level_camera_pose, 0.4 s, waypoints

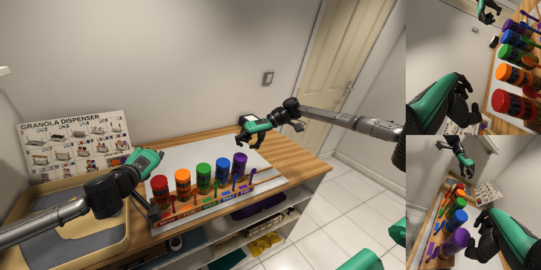R 172 382 509, -26 97 -1, -97 -26 -2, 15, tips 17 26 106, 17 68 108, 7 44 75, -10 41 66, -21 39 60. L -167 370 378, -25 77 59, -51 41 -76, 15, tips 17 -26 106, 17 -68 108, 6 -43 74, -10 -40 66, -22 -39 60. Base. Head -23 31. Camera 596, 0 54 84, 100 -1 0
R543596377474597499403474498015t500500500i500500500m500500500r500500500l500500500 L458593345475577559449541424015t500500500i500500500m500500500r500500500l500500500 B500500500 E500500

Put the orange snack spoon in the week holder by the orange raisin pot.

R543596377474597499403474498016i500500499m500500499 L438592347486594531480527406016i499500500
